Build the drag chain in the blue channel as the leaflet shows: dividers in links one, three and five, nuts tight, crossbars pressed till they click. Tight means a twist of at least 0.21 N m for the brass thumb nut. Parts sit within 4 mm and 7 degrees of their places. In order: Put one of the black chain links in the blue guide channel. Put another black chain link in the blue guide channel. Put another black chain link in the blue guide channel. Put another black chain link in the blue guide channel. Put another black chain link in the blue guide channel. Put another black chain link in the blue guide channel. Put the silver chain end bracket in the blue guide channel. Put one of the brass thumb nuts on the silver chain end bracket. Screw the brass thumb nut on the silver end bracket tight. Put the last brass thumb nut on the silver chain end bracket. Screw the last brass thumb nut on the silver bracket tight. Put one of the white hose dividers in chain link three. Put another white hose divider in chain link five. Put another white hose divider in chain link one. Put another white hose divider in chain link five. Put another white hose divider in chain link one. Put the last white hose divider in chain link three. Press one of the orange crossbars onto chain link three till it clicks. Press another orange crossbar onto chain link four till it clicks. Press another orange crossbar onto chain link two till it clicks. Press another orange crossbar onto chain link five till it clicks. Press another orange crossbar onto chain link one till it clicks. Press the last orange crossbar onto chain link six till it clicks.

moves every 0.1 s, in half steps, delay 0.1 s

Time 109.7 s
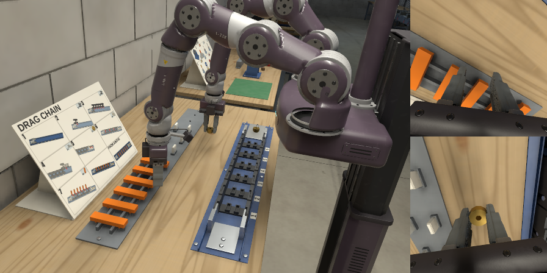C526 R521647573499600500598501480027e539522564 L475645470500600500512500401042e498522461

R592498576502498498500
R594500574500496498500
R594498574
R592498574502498498500
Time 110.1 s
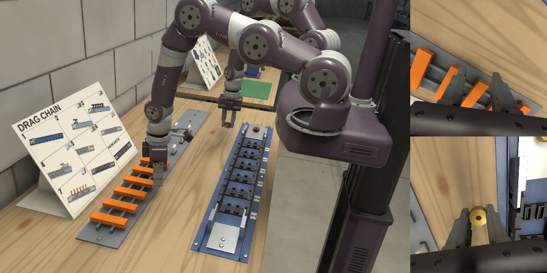C526 R540647588499600499598501482027e554522578 L475645470500600500512500401042e498522461

R594498574502498498500
R594498574
R595500572502498498500
R587504569
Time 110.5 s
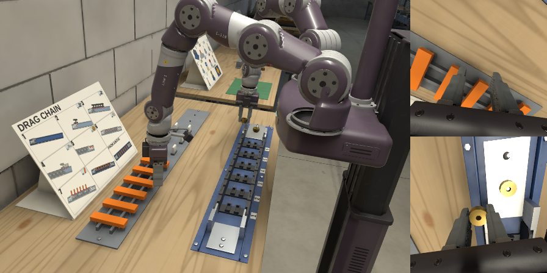C526 R559647604499600500599501483027e570523588 L475645470500600500512500401042e498522461

R579512561502498498500
R560518547
R536522527500498500500
R517518511
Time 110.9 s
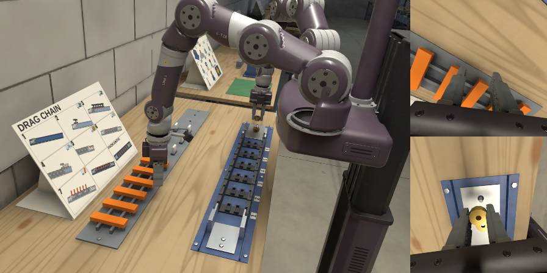C526 R573651616499600500599501485027e580528593 L475645470500600500512500401042e498522461

hold
hold
hold
R502498498
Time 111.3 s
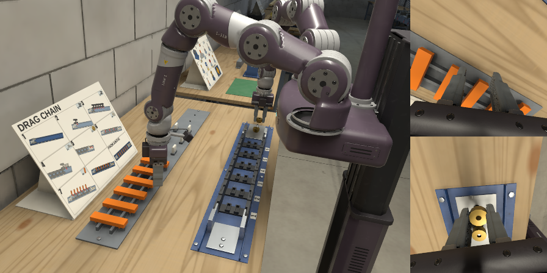C526 R574653617499600500599501485027e580529593 L475645470500600500512500401042e498522461

hold
R498502496
R493508493
R494514494
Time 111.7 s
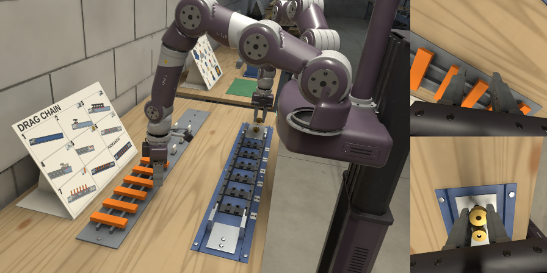C526 R574654616499600500599501485027e580531594 L475645470500600500512500401042e498522461

R498518496
R500518498
R500516498502508500500
R502508498502548500500
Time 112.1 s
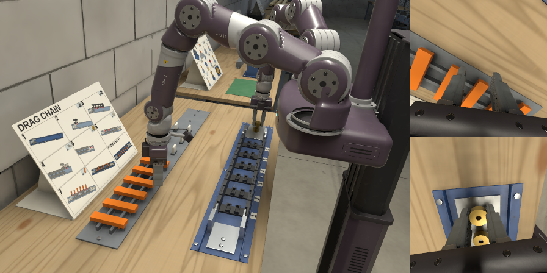C526 R573658616500600500599500483027e579534594 L475645470500600500512500401042e498522461

R502504498500592500500
R502504498500614500500
R502504498500618502500
R502504498500620502500
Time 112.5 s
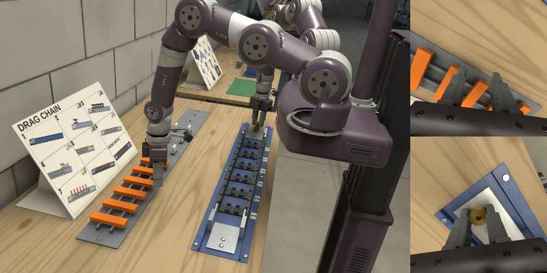C526 R573658616500600500561500421027e579534594 L475645470500600500512500401042e498522461

R502504498500620502500
R502504498500620502500
R500504498500620502500
R500504498500620502500
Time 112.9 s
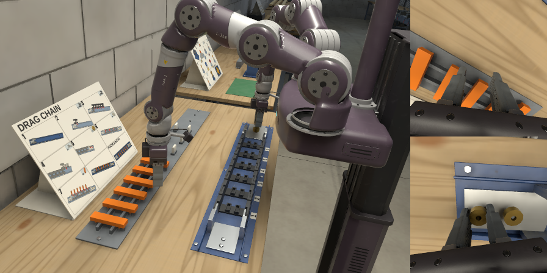C526 R573658616500600500478500403027e579534594 L475645470500600500512500401042e498522461

R502504498500620502500
R502504498500618502500
R502504498500620502500
R502504498500620502500
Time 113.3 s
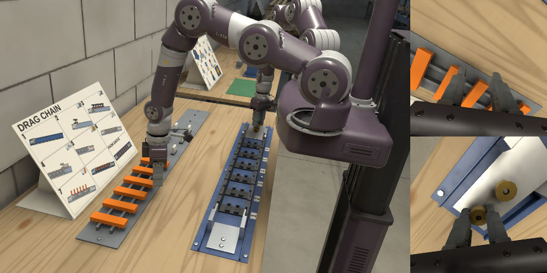C526 R573658616500600500411500454027e579534594 L475645470500600500512500401042e498522461

R502504498500620502500
R502504498500620502500
R502504498500620502500
R502504498500622502500
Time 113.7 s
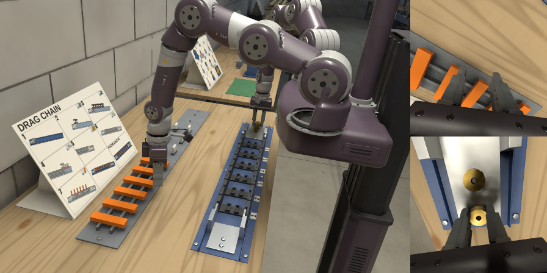C526 R573658616500600500408500539027e579534595 L475645470500600500512500401042e498522461

R502504498500620502500
R502502498500620502500
R502502498500620502500
R502502498502620502500
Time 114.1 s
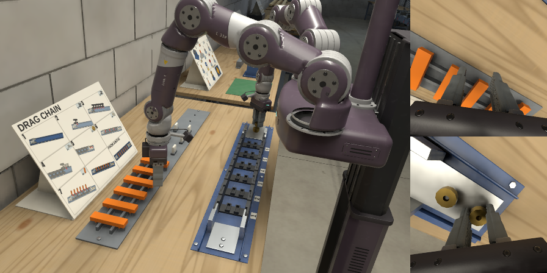C526 R573658616500600500471500596027e579534595 L475645470500600500512500401042e498522461

R502502498502620502500
R502502498500620502500
R502502498500620500500
R502502498500620500500
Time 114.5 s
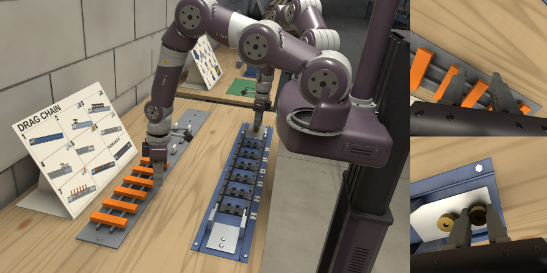C526 R573658616500600500555500584027e579534595 L475645470500600500512500401042e498522461

R502502498500612500500
R502502498500572500500
hold
hold
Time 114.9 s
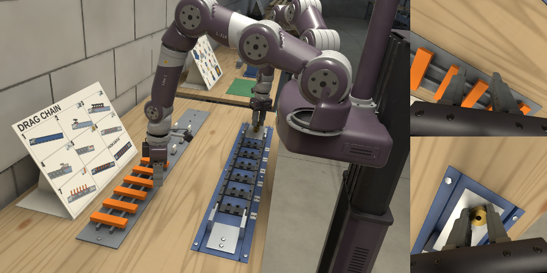C526 R573658616500600500590500545027e579534595 L475645470500600500512500401042e498522461

hold
R502502498500502500514
hold
hold
hold
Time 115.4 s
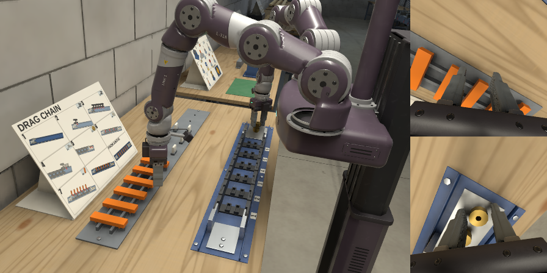C526 R573658616500600500590500544041e579535595 L475645470500600500512500401042e498522461

R500498496502474500500
R500498496502428500500
R502498496500396500500
R502496498500388500500
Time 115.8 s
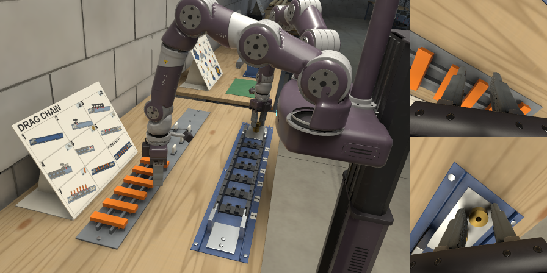C526 R573659616500600501570500571041e579535595 L475645470500600500512500401042e498522461

R502498498500386500500
R500498498500386498500
R500498498500386498500
R500496498500384500500
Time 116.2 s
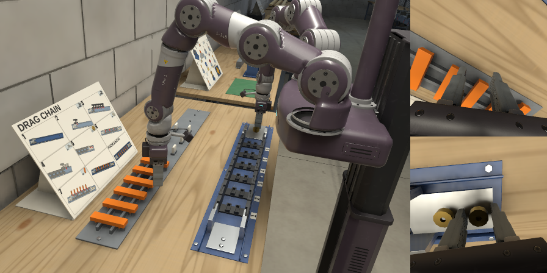C526 R573659616500600500494500600041e578535595 L475645470500600500512500401042e498522461

R502498498500384500500
R502498498500384500500
R502498498500386500500
R500498498500386500500
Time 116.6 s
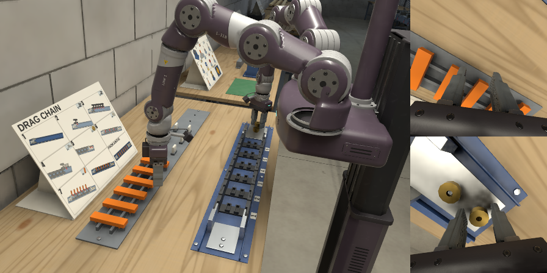C526 R573659616500600500421500561041e579535595 L475645470500600500512500401042e498522461

R500498498500386500500
R502498498502386500500
R502496498502386500500
R502496498500386498500
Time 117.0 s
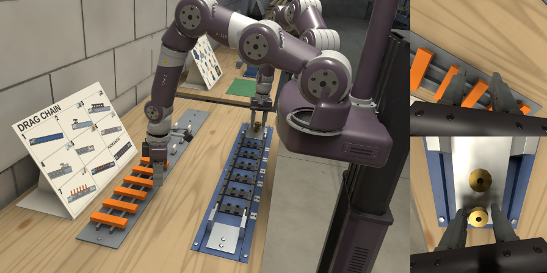C526 R573659616499600500402499482041e579535595 L475645470500600500512500401042e498522461

R500498498500384498500
R500500498500386498500
R502498498500384500500
R502498498500384500500
